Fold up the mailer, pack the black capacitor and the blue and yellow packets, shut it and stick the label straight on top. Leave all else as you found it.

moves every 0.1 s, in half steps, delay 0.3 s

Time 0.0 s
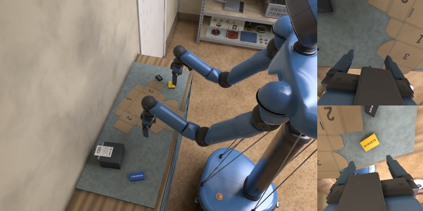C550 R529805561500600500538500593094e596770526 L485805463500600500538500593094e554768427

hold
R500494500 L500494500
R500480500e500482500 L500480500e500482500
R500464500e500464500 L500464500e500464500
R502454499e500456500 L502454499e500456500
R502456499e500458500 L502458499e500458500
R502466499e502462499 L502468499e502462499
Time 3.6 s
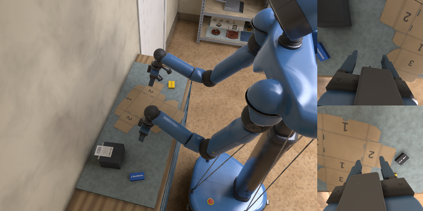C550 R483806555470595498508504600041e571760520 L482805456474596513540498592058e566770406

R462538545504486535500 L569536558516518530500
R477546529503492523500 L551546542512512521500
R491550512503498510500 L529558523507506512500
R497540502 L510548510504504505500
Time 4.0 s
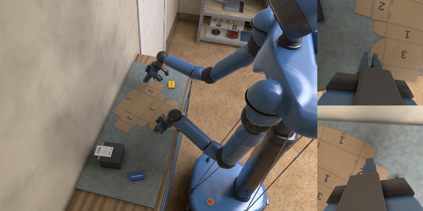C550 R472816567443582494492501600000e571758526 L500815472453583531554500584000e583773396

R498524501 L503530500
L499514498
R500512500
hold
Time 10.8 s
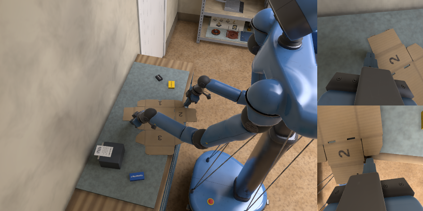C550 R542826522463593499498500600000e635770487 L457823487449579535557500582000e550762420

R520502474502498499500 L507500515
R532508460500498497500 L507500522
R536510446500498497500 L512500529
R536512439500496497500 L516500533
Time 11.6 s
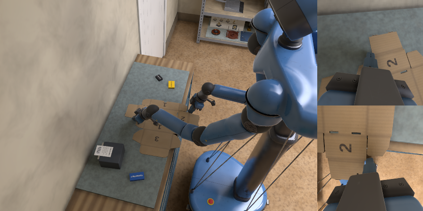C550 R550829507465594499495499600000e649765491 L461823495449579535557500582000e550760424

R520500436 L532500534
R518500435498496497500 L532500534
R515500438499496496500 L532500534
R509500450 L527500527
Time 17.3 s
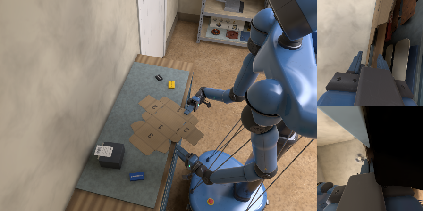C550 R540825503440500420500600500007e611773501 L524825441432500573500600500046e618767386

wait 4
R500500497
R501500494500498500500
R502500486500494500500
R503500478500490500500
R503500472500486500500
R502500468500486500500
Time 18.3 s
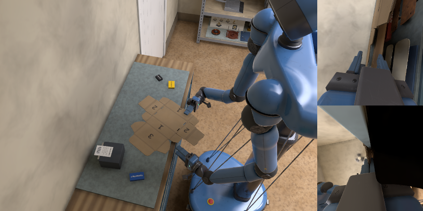C550 R540825502442500419500600500007e611773501 L524825441432500573500600500046e618767386

R501500466500484500500
R502500463500482500500
R502500463500484500500 L500500503
R501500466500486500500 L498500504
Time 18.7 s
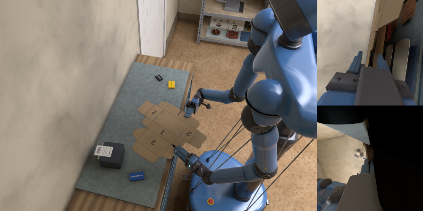C550 R541826494453500412500600500007e610773501 L524825441432500573500600500046e618767386

R501498469499486498500 L497500505501500502500
R501498476499488498500 L497500505501500502478
R500500484500492500500 L498500504
R501500492 L500500503
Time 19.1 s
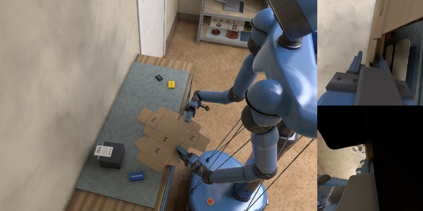C550 R541825487462500408500600500007e609773501 L524825442432500573500600500046e617767385

R500500497
hold
hold
hold
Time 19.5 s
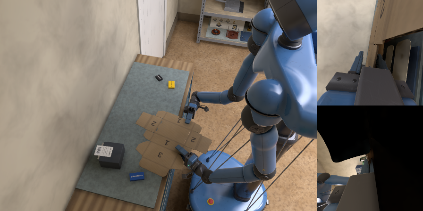C550 R541825485465500406500600500007e608773502 L524825443432500573500600500026e616767384

hold
hold
L500500500500500500476
hold
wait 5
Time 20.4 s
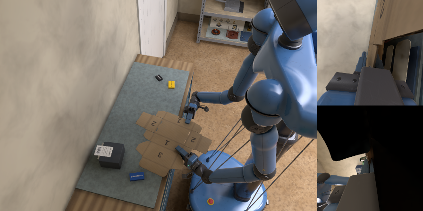C550 R541825485465500406500600500007e608773502 L524825443432500573500600500014e616767384

hold
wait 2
R500496500502500499500 L500496500498500501500
R500490500508500497500 L500490500494500502500
R501484502512498493500 L500482503488500507500
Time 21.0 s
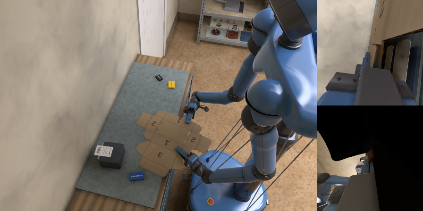C550 R541825485465500406500600500007e608773502 L524825443432500573500600500007e616767384

R500476503520498490500 L501474504480500510500
R497472502527500486500 L498470507473500514500
R491472505533500484500 L493474511466500519500
R485478504538500480500 L486478514462502523500
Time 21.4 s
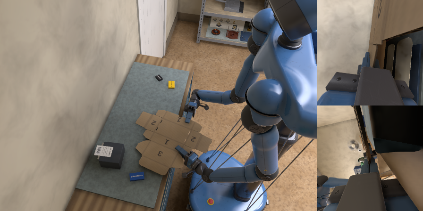C550 R541822485465511407505599510007e614773497 L523822443431503573495600491007e620766382

R480484503543502477500 L481482518457502523500
R479486499545506473500 L475484520454506526500
R477486493546514471500 L468484520451514528500
R476488486548520470500 L463484521452520533500
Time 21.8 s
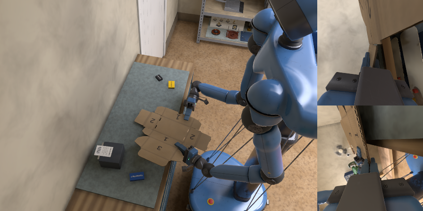C550 R538817487469542415519591537007e620773493 L521817446431514571481591464007e622764377

R477490480546524468500 L459486522455524533500
R475490474542528467500 L456486522457528536500
R472492468539534462500 L454490519458532538500
R473492465535538460500 L454492519463536540500
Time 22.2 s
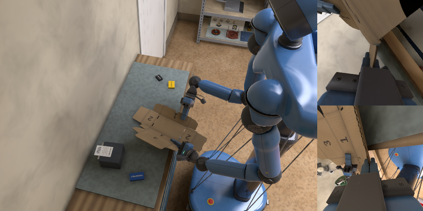C550 R533814485472575441544565562007e625772493 L514814450437525573456566439007e618766381

R473494463531542458500 L456492519468540540500
R475496459525544460500 L460494517475544540500
R477498457519546462500 L464496513483546536500
R479498458511548466500 L470496511488546533500
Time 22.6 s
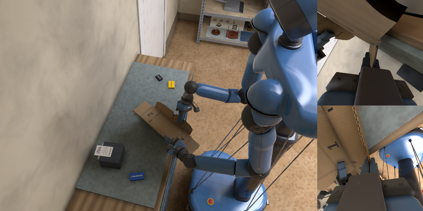C550 R528812478482595473574531559007e616773498 L504812454450533580425531441007e607770388

R479498460506548472500 L472498509493546526500
R479498463502548480500 L472498509496546518500
R478500466499546488500 L472500509500544510500
R478504469496544495500 L472502509501542504500
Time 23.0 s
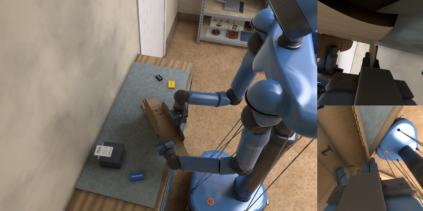C550 R523812469498599488595505531007e600772494 L496812456473535590405505470007e589773393

R478508472496540498500 L473504508501538502500
R479510476496536498500 L478508507503534500500
R481512479496534498500 L482512509503530500500
R485514484497530500500 L486512508501526502500
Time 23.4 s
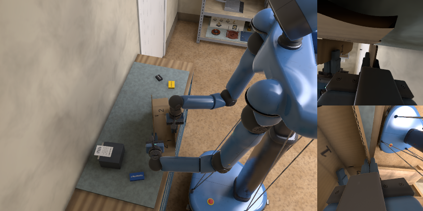C550 R519813462499599489600501500007e594771491 L490813458502535594400501502007e566771395

R487514487497522500500 L489514506501520502500
R491514492497516500500 L492516503503514500500
R495510497497510500500 L497514500502508499500
R497508500 L500518497
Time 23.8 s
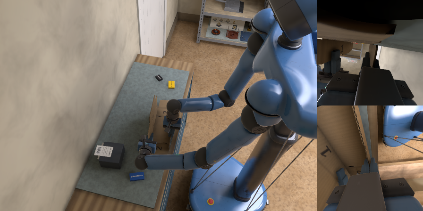C550 R515815458497599489598500479007e591770490 L487816460521534592402500522007e548765398

R496506501
hold
hold
hold
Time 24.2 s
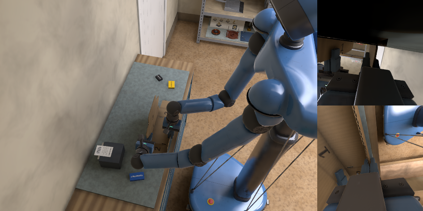C550 R515817457497599489597501476007e591770490 L486816461524534591403501526007e543763399

R497504502497502500516
L500518500500500500500
hold
R494500502
R488494504 L500516500498502501500
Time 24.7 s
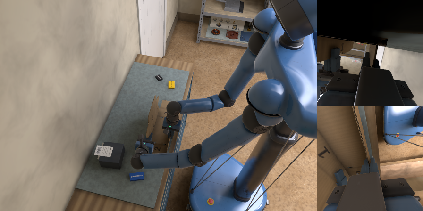C550 R515817457496599489597501476007e591770490 L486816461525534591403501526007e543763399

R479486506499502498500
R475484507 L498514501498504501500
R472488507 L500514503498504501500
R469498509
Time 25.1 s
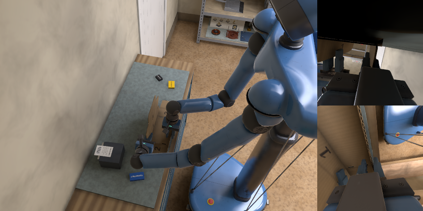C550 R513815457497599489597500475023e589770489 L486816461526534590404501527007e542762399

R465508510
R462516510 L503514500
R462520510
R466522509
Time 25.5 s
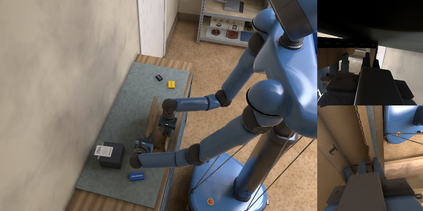C550 R507815459498599488597499474023e584768489 L486816461527534590404500529007e541761399

R474522505
R482518504
R485516504
hold
